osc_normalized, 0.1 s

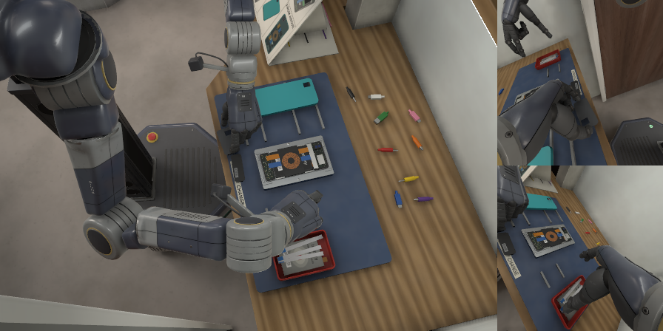R 403 -375 118, 0 0 -100, 77 64 0, 96, tips 15 -12 123, 24 105 124, 6 106 125, -10 41 65, -21 39 60. L 282 -141 32, -30 -7 -95, -24 97 0, 39, tips 15 -10 124, 15 -84 125, 6 -44 75, -10 -40 66, -21 -39 60. Base. Camera 342 -577 920, -2 37 -93, 100 -5 -4

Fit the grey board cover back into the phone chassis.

[0.000, 0.000, 0.000, 0.000, 0.000, 0.000, -1.00, 0.000, 0.000, 0.000, 0.000, 0.000, 0.000, 0.000, 0.000, 0.000, 0.000, 0.000, 0.000, 0.000, 0.000, 0.000, -0.002, -0.003, -0.006, 0.001, 0.001, 0.025, 0.18, 0.000, 0.000, 0.000, 0.000, 0.000, 0.000, 0.000, 0.000, 0.000, 0.000, 0.000, 0.000, 0.000, 0.000, 0.000, 0.000, 0.000, 0.000]
